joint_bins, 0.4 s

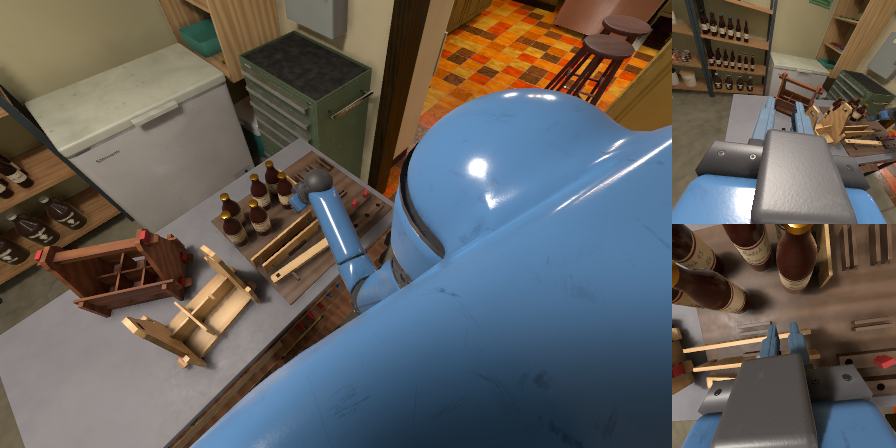R joints 22 6 101 11 -80 -23, 547 -357 134, 48 1 -88, 3 -100 1, 17. L joints 96 -6 143 100 -109 -40, 270 403 445, 96 -24 -13, -24 -97 5, 26. Torso joints 826. Base. Camera 78 -50 878, 37 -39 -84, -72 -69 0

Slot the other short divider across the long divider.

147 166 61 139 155 106 45 128 128 128 128 128 128 71 128 128 128 128
